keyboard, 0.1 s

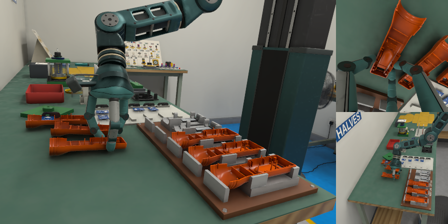R -123 208 507, -7 100 -3, -39 0 92, 35, tips 0 -49 152, 11 6 153, -13 8 154. Base. Camera 225, 2 27 96, 100 -8 0

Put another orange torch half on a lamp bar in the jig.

> r10 x15
